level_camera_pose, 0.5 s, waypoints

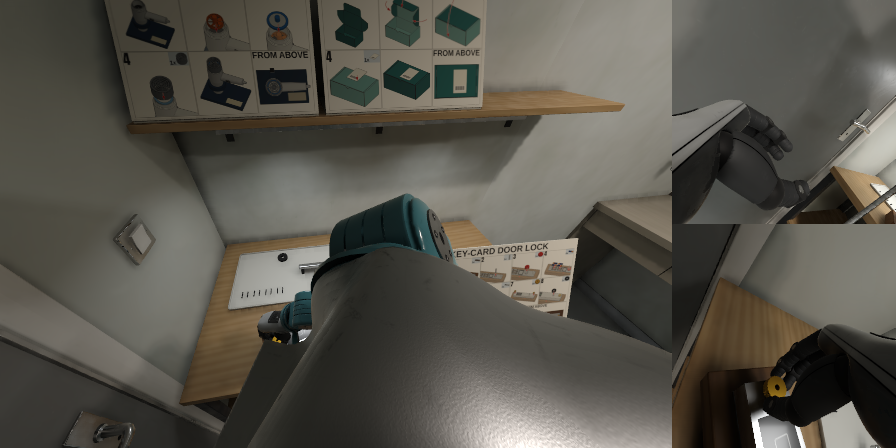R -161 645 265, 0 100 0, -94 0 34, 18, tips 15 30 124, 24 65 126, 7 61 124. L -158 606 -320, -10 18 98, 99 1 10, 38, tips 15 -20 124, 21 -74 125, 4 -74 125. Base. Head -76 40. Camera 1556, 0 65 76, 100 0 0
R460661316500600500406500534018t500500500i500500500m500500500 L461652170490518598599501510038t500500500i500500500m500500500 B500500500 E500500

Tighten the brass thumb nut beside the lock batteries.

R459661315500600500417500444027t499496500i500503500m500505500 L460652170490518598599501510039t500501500 B500501500
